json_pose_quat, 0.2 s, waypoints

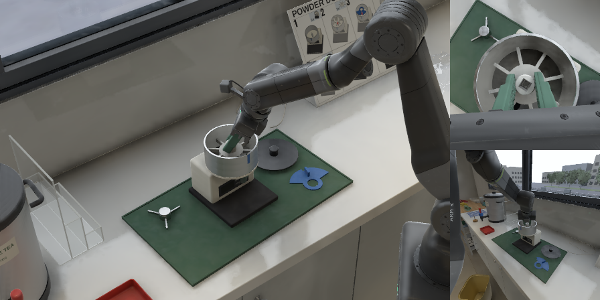R 607 -178 185, 48 -2 -88, -3 -100 0, 26. Camera 276 1210 1367, 18 -74 -64, -98 -21 -4
{"arm": {"position": [0.607, -0.178, 0.185], "rotation": [0.005, 0.968, -0.012, 0.250], "gripper": 0.026}}

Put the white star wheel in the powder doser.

{"arm": {"position": [0.607, -0.178, 0.179], "rotation": [0.004, 0.968, -0.012, 0.249], "gripper": 0.000}}
